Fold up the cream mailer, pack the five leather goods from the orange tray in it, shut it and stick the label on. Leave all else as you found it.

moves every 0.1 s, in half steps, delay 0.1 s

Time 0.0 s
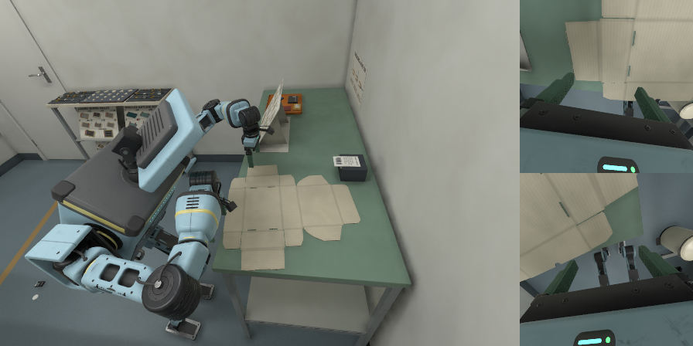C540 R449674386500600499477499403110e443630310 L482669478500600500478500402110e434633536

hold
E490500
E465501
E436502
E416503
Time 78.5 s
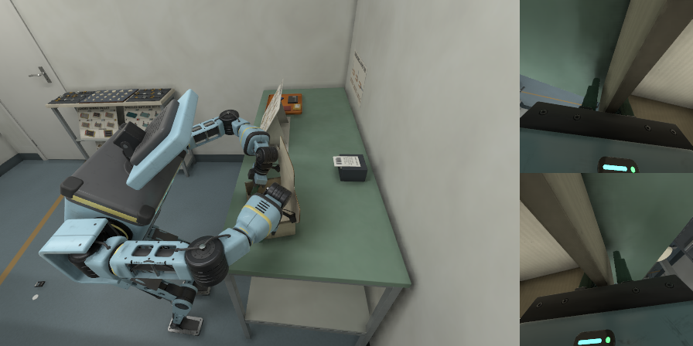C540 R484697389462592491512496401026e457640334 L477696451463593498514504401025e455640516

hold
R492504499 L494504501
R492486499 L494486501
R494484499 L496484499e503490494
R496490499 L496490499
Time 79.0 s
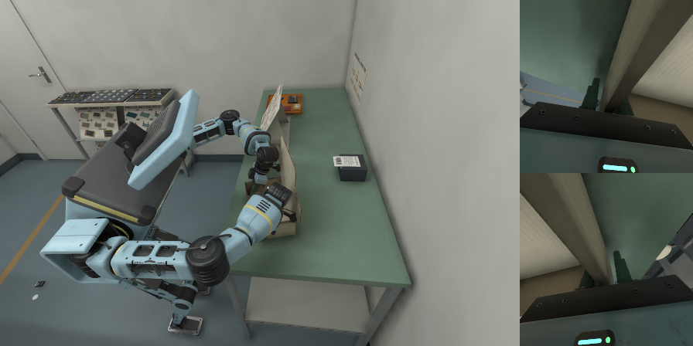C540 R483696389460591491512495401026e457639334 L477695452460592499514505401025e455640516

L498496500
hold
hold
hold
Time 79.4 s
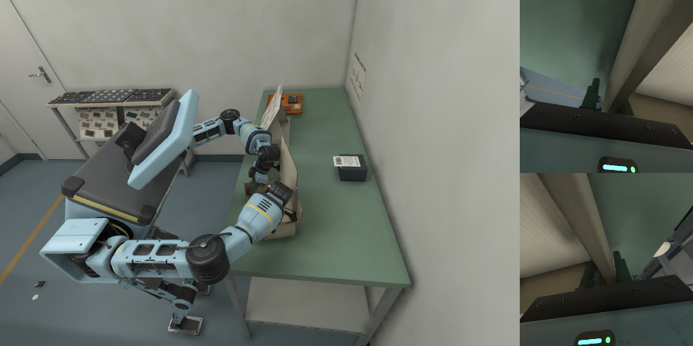C540 R483694389458590490512495401026e457639334 L476694451457590499514505401025e455638515

hold
R498500500 L496498501
hold
R498500498
hold
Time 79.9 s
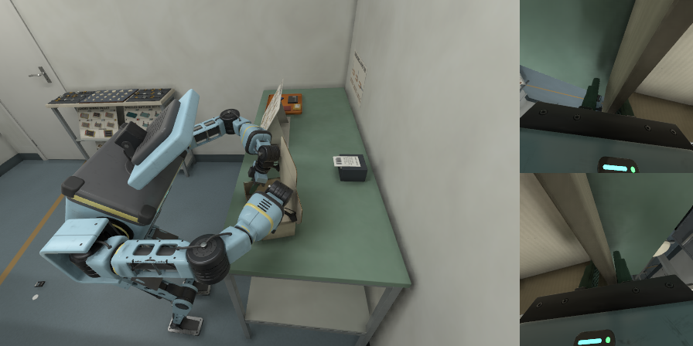C540 R483694389458590490512495401026e457639334 L476693451457590499514505401026e455638515

R500502500
R500502500500500500487 L500502500500500500488
hold
hold
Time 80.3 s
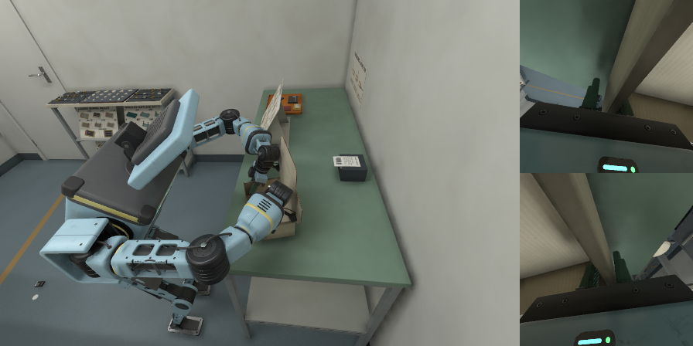C540 R482694389458590490512495401018e457639334 L476693451457590499514505401019e455638515

hold
hold
R500506500 L500506500
R500514500 L500514498
R500520500 L500520498
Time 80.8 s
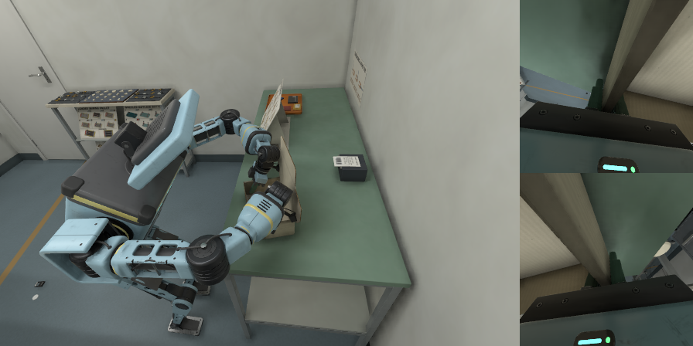C540 R482695389458590490512495401013e457639334 L476694451457590499514505401014e455639515

R500522500 L500520500
hold
R498518498 L498518502
hold
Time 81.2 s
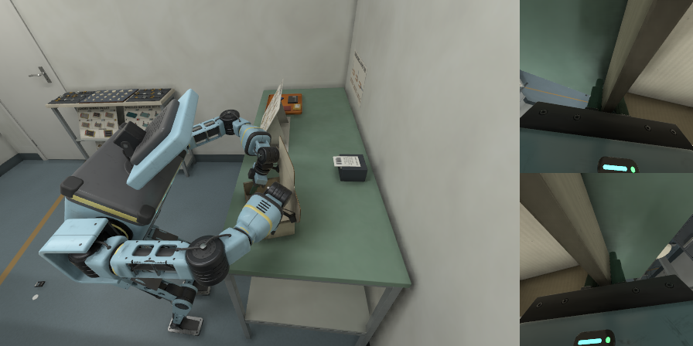C540 R483696389460591491512495401013e457640334 L476695451459591499514505401014e455639515

hold
R496516497497500506493
R496516497497500508493
R496516499497500508495
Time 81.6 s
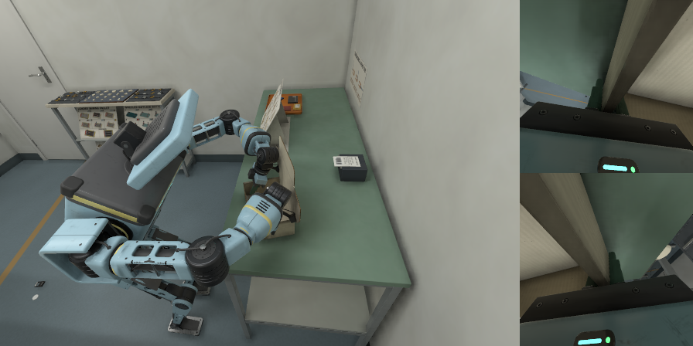C540 R483696389461592491513496401010e457640334 L476696451460592499514505401014e455639515

R496518497495502507495
R496520497495502507495
R497526496
R497532496
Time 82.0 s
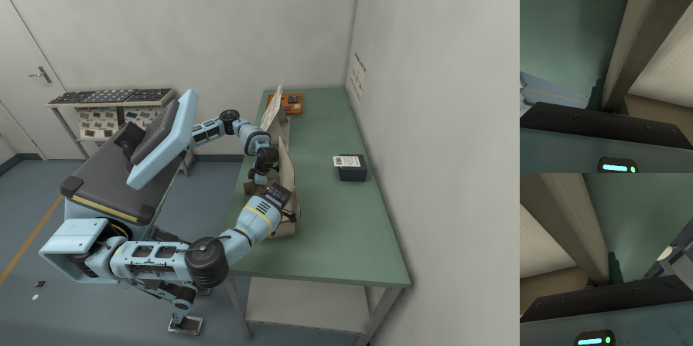C540 R483696389460592492513497401009e457640333 L476696451460592499514505401014e455639515

R497534496
hold
hold
R497534496493502507510
R497534496493502507504
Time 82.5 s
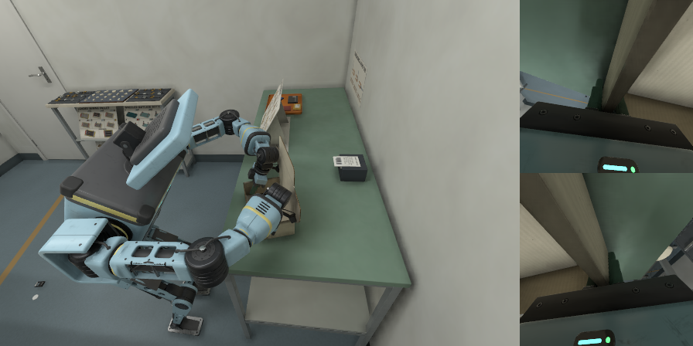C540 R483697389460592493514498401009e457640333 L476696451460592499514505401014e455639515

hold
R495528495493502509500
hold
hold
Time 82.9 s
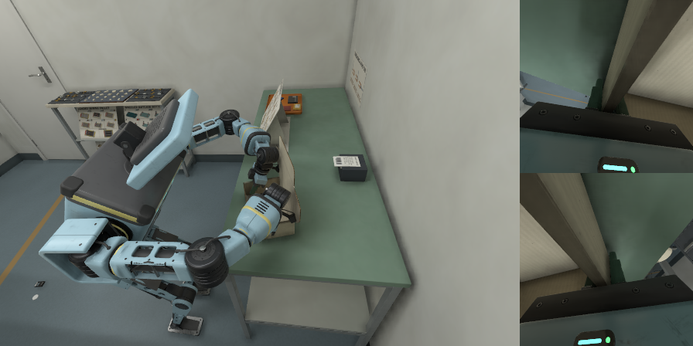C540 R483698389463593491513496401013e457640333 L476696451460592499514505401014e455639515

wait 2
R492530497
R492534497
R492534497 L496514499
hold
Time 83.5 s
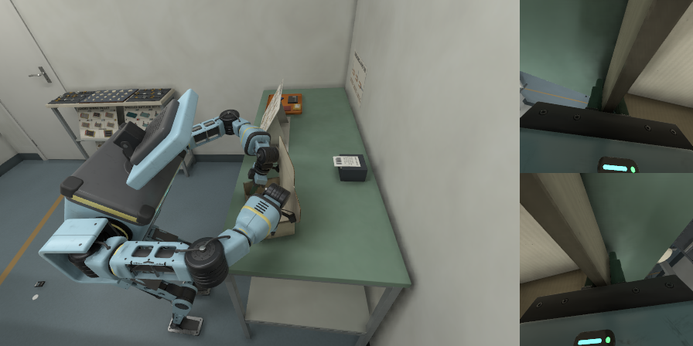C540 R484698389464593491513496401013e457640333 L476696451460592499514505401014e455639515

hold
R490512497496500518515 L496506499501500508514
R490492499 L496500499
R492484499 L496492499
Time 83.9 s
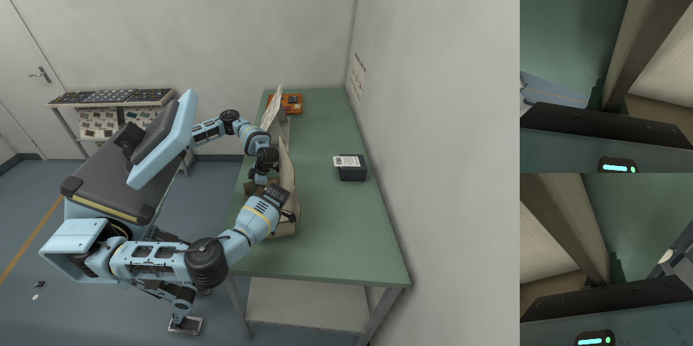C540 R484698389464593491512495401021e457640332 L476696451460592499514505401015e455639515

R494482501 L496486499
R496484501 L498488500
L500492500
R500498500
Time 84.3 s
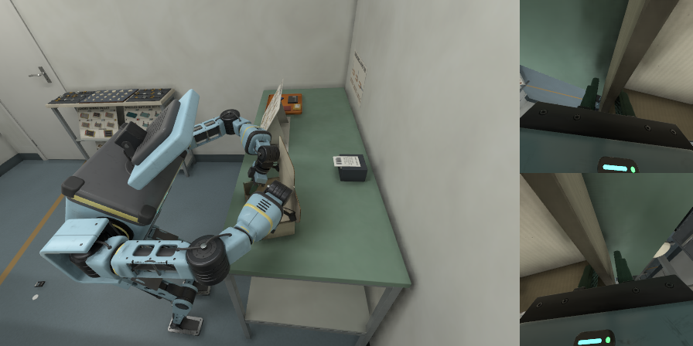C540 R482694389458590490513495401028e457639334 L476693451458591500514506401028e455639515

hold
R500500500
hold
R500496500500500500517e500486502 L500494500500500500540
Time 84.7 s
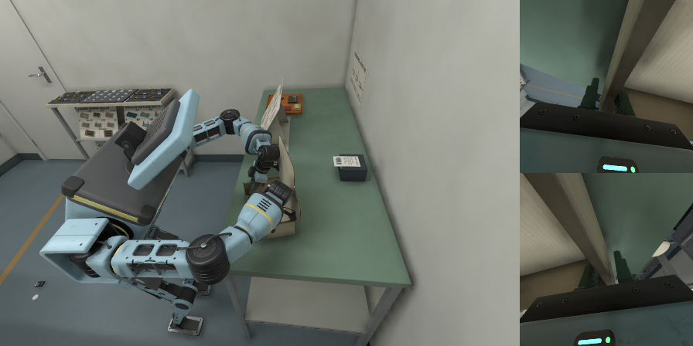C540 R482694389458590490513495401028e457639334 L476693451457590499514506401028e455638515

R500472500e498466502 L500456500500500500540
R500444500e496450503 L500412500500500500540e496456497
R498432500e497468504 L499392496500500500540e497448494
R498430500e491444505 L499396492500496500540e498452488
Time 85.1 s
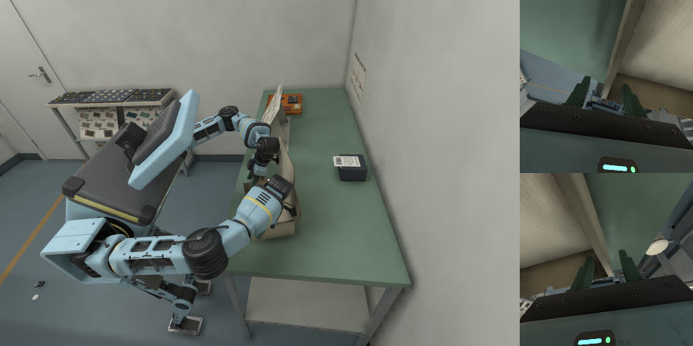C540 R483685389458590490513495401045e456633335 L476680451457590499514506401063e455634515

R497436496e487434504 L501428490503486496540
R493434491e482436496 L501458490507476491500
R483442478501504494500e480446467 L500476488509468489500
R476450467502506488500e475454442 L502482488508466487500
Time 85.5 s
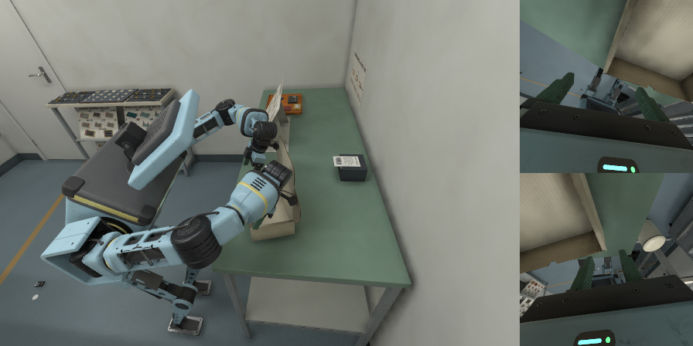C540 R481671387459590490512495401045e454621335 L476665449462592497527508404110e454625514

R469464458504508484500e473464428 L502482488508466487500
R466474453502508484500e464466421 L502482488508464487500
R464478451502508484500 L502482488510464487500
R462480451502506484500e464488423 L502484488510466487500
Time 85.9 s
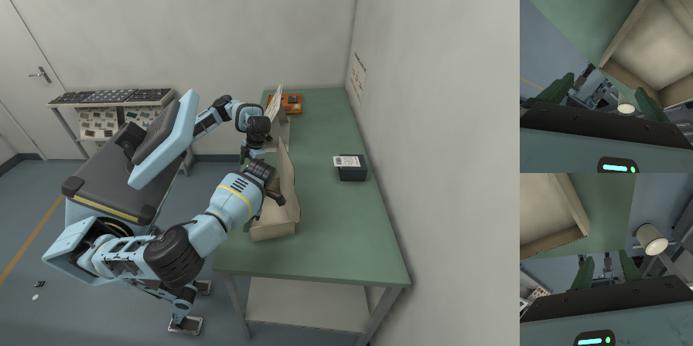C540 R474663378469595494506495400045e447611320 L476661446472596494552509415110e452621515

R464480451502506484500 L504484486508466487500
R464478449502508484500 L504482486508466487500
R464478449502508484500 L502482488508466487500
R464478451504508484500 L502482488508466487500
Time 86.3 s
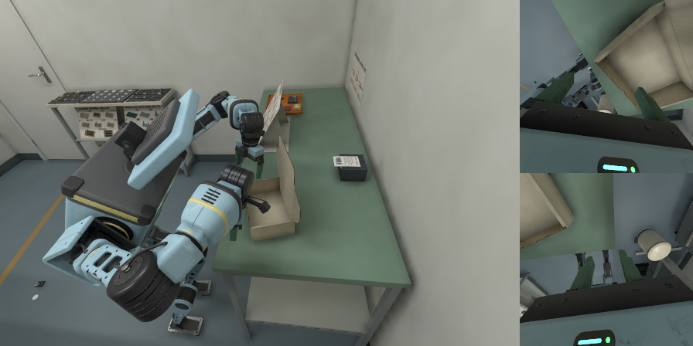C540 R466659367482598497500497400045e438609304 L477657443484598494573508433110e450616515

R464480451502508484500 L502482488510466487500
R464478449502508484500e452514439 L502482488510466487500e494468487
R464478449502506484500e451518441 L502482488508466487500e492468487
R466480453502506486500e454520448 L502484488508468487500e494472485
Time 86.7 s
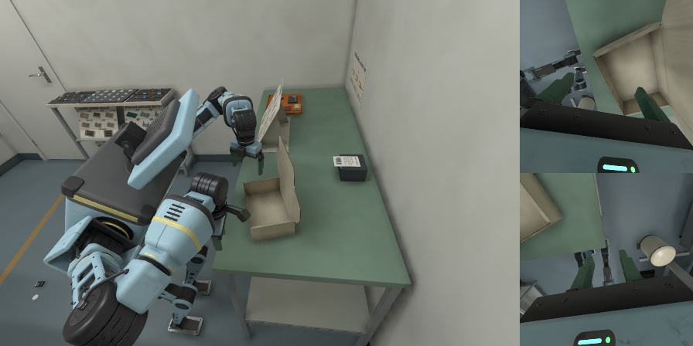C540 R458654356494600500494499400045e427609290 L477653441495600498589504455110e449610512

R479488473501504492500 L501490494505480493500
R493498491500502498500
hold
hold
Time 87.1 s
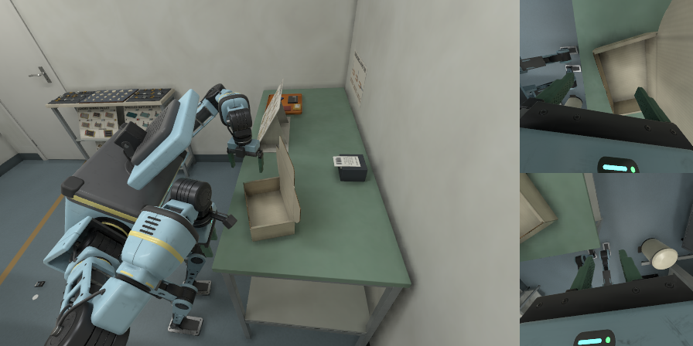C540 R454652351500600500491500400045e420612283 L477652440500600500594501466110e448606510

hold
hold
R500496500e508510501 L500496500e504506501
R500484500e520524501 L500484500e514516500
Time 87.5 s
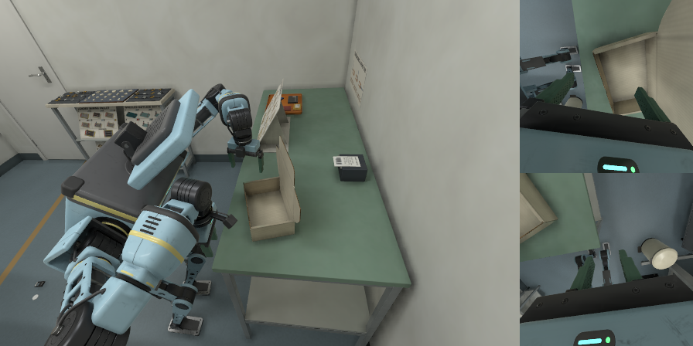C540 R454652351500600500491500400045e420612283 L477651440500600500594501466110e448606510

R500470500500500498500e528524504 L500470500500500498500e520518499
R500458500e527514508 L500458500e519508496
R500448500e526504514 L498448500e515498492
R500450500e522498513 L500448500e511492489
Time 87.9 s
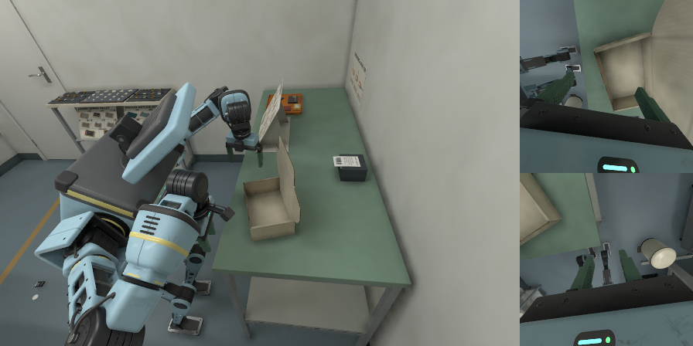C540 R454644351501600501491501400045e425616284 L477644440500600500594500466110e451609510

R500460500e515490510 L500460500e507486493
R500462498e511486510 L500462500e505482495
R500458500e509482509 L500458500500500498500e505480493
R500458500e505474509 L500458500e505480493
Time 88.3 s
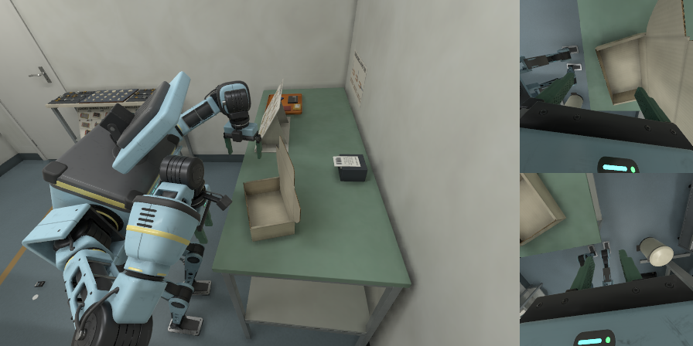C540 R454634351500600501491501400045e429614286 L477634440500600500594500466110e453606509

R500458500e499464506 L500458500e505480491
R500462500e494458503 L502460500e505482491
R502472500e492460499 L502472500500500502500e503486492
R502486500 L502488500e507500493
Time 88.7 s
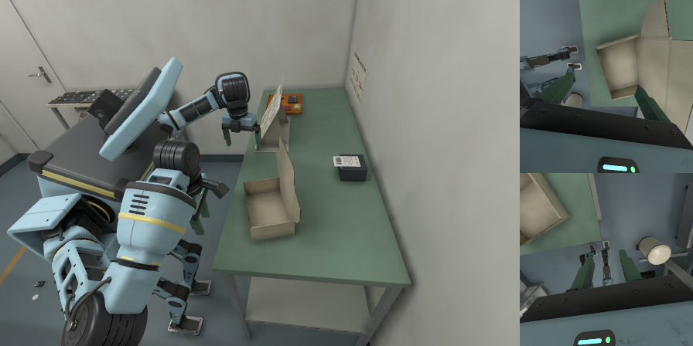C540 R454626351500600500491501400045e429606287 L477625440501600500594499466110e454602507

R502498500500500502500 L502500500e505510493
Le505512495
hold
hold
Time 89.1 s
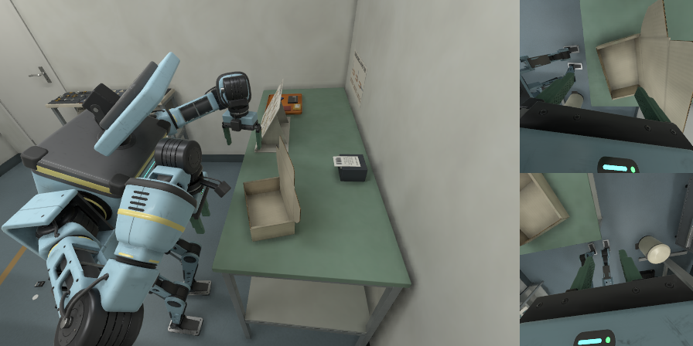C540 R454624351499600500491500400045e428604287 L477624440500600500594500466110e455603506

hold
E508499
E532497
E564494
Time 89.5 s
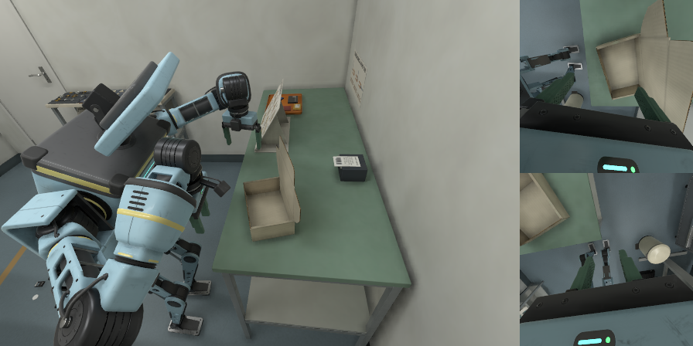C540 R454624351500600500491500400045e428604287 L477624440500600500594500466110e455603506

E591492
E602491
E591492
E562494
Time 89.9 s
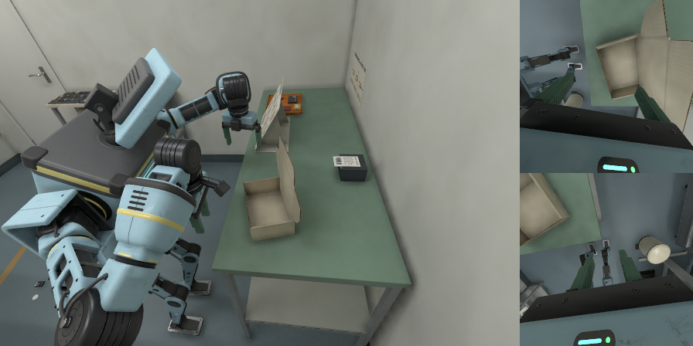C540 R454624351500600500491500400045e428604287 L477624440500600500594500466110e455603506

hold
hold
hold
hold
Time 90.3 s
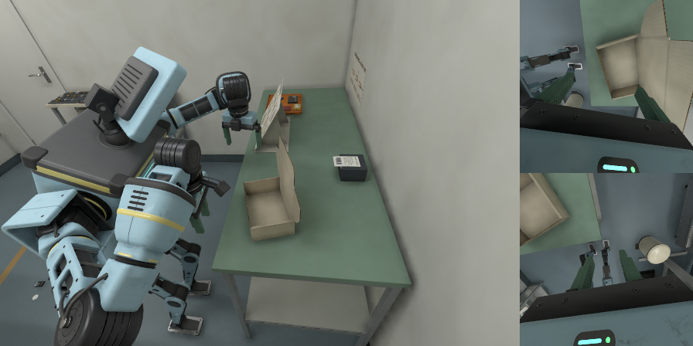C540 R454624351500600500491500400045e428603287 L477624440500600500594500466110e455603506

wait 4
B501502500
B501505500
B502507501
L499500502 B502508501
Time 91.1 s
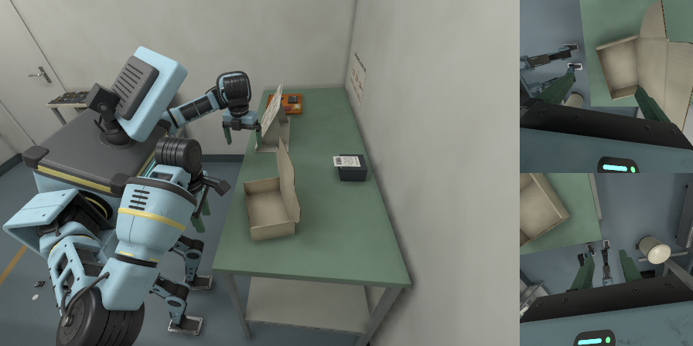C540 R455624352500600501491500400045e428603288 L478624441500600500594500466110e455603506

R500500500 B502510501
B503512501
B504514501
B504515501
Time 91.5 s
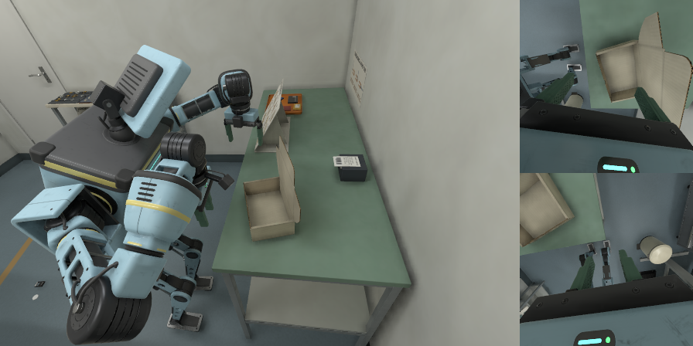C540 R456624357500600500491500400045e430604292 L479624446500600500594500466110e457603511

B505517502
L500500500 B505519502
B505521502
B506522502
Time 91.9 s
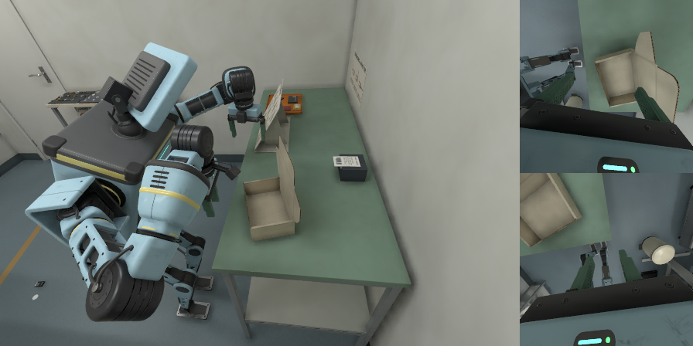C540 R460624365500600500492500400045e433604300 L481624454500600500594500467110e459603519

B507524502
B507525502
B507527502
B507528503
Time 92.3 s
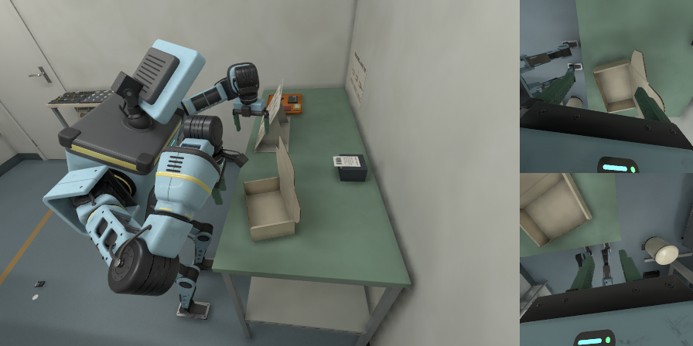C540 R464624376500600500493500400045e438604310 L485624465500600500594500467110e462603529

B507530503
B508531503
B509532503
B509533503
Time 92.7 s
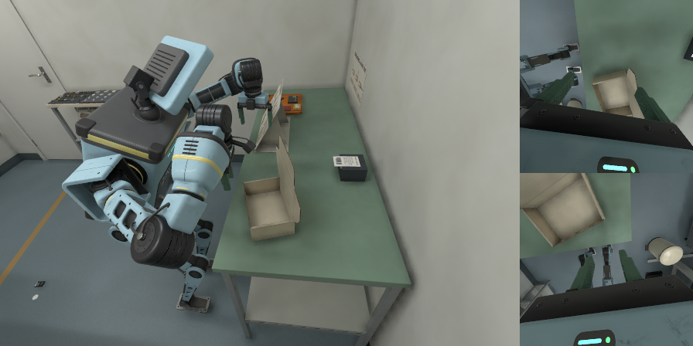C540 R468624390500600500493500400045e443604324 L489624479500600500595500468110e465603543

B509534503
B509536503
B509537503
B510537503
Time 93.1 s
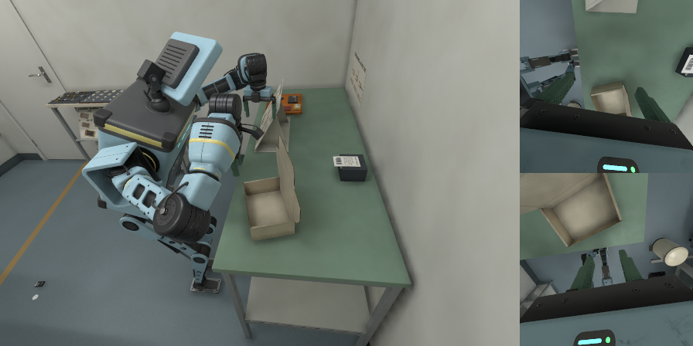C540 R473624404500600500494500400045e449604339 L493624493500600500595500469110e469603559

B510537504
B510538504
B510539504
B510540503
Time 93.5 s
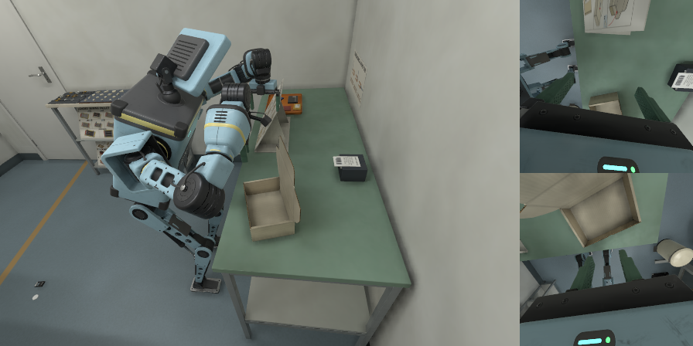C540 R479624421500600500495500400045e455604356 L498624511500600500595500470110e473603576

B511540503
B511540504
B511540504
B510541504
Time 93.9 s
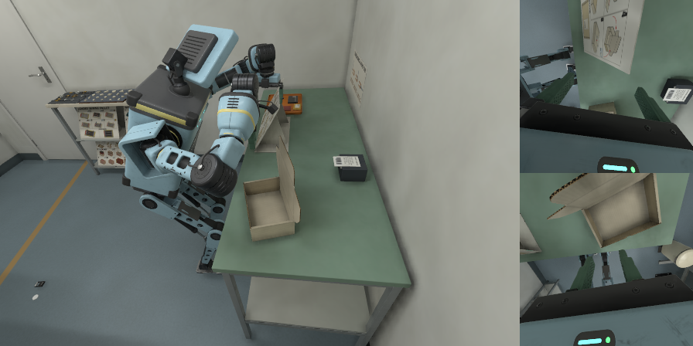C540 R485624440500600500496500400045e462603375 L503624529500600500596500471110e477603594

B510541504
B511541504
B511540503
B510540503
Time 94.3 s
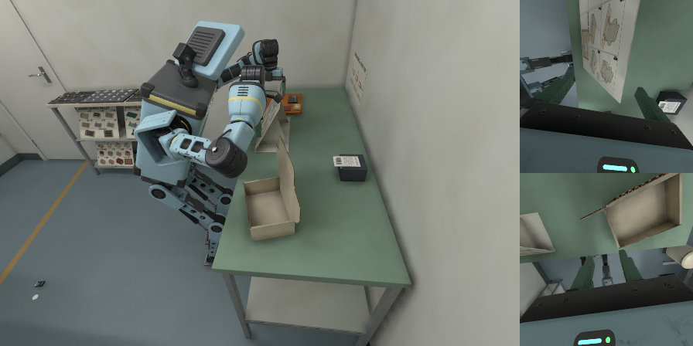C540 R490624459500600500498500400045e469604393 L507624549500600500596500472110e481603613

B510539504
B510539504
B510539504
B510538503
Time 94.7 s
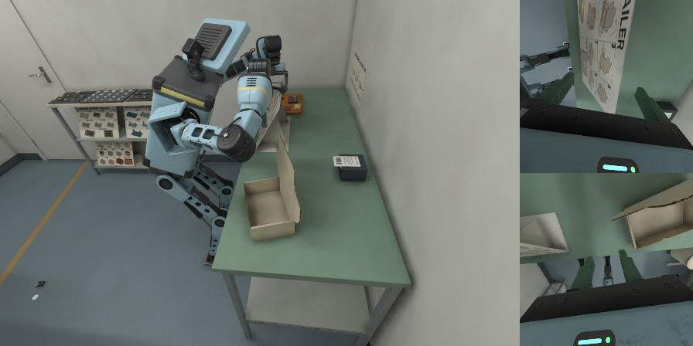C540 R496624477500600500499500400045e475603411 L512624567500600500596500473110e485603631

B510537503
B510537503
B510536504
B509535504
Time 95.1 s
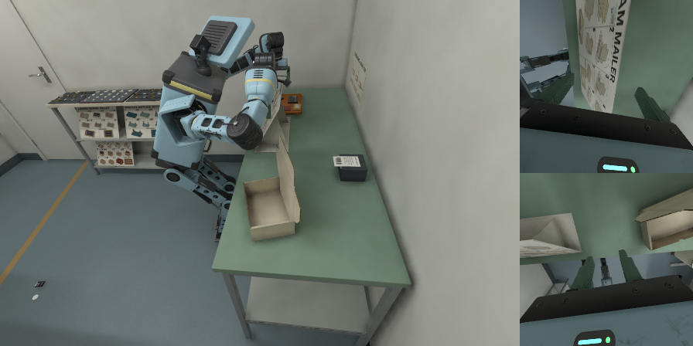C540 R502624497500600500500500400045e480604429 L516624587500600500597500474110e488603649

B509534503
B509533503
B508531503
B508530503
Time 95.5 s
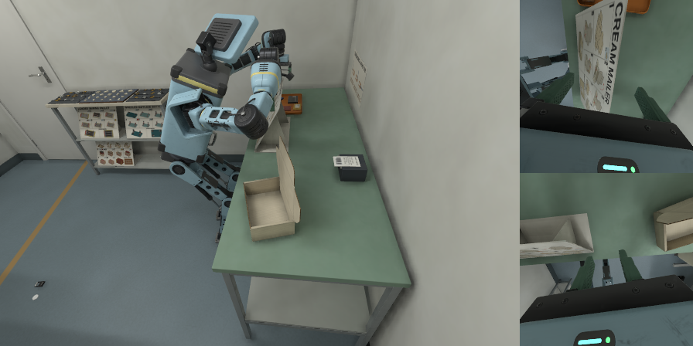C540 R506624513500600500501500400045e485603445 L520624603500600500597500475110e491603665

B508529502
B507528502
B506526502
B506525503
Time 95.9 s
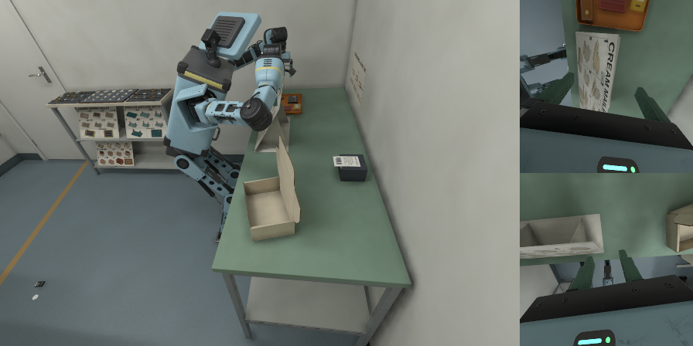C540 R509624525500600500502500400045e489603458 L522624615500600500597500476110e494603678

B506523502
B506521502
B506520502
B505518502
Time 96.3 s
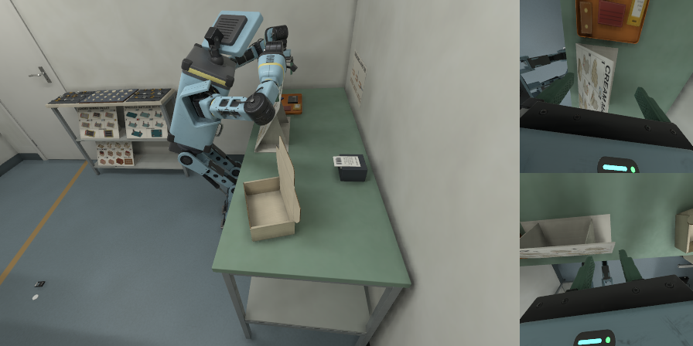C540 R512624537500600500502500400045e493603469 L525624627500600500597500477110e495603689

B504516501
B504514501
B503513501
B503511501
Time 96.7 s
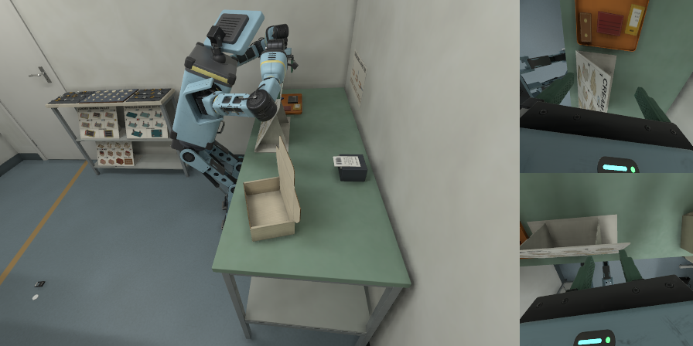C540 R514624544500600500503500400045e495603477 L526624634500600500597500477110e497603697

B502509501
B502507501
B501505501
B501503500
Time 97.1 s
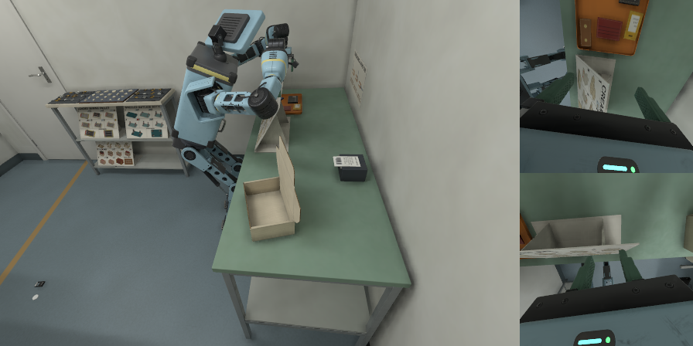C540 R515624548500600500503500400045e496603481 L527624638500600500597500477110e497603701

hold
hold
hold
hold
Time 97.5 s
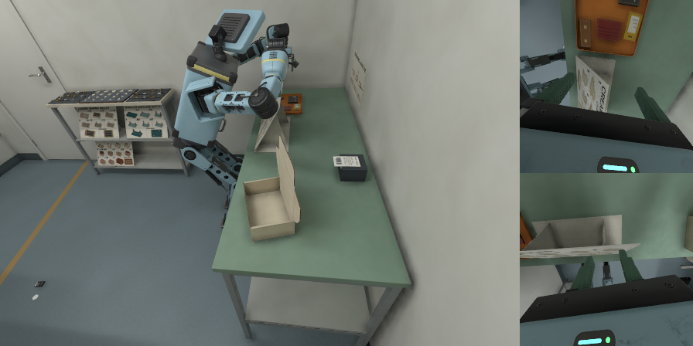C540 R515624548500600500503500400045e496603482 L527624639500600500597500477110e497603702

hold
L514516520500516500493e488496517
L528530540500532500500e478492532
L535536550500538500500e474492536
Re500498497 L536536549500538500500e474488531
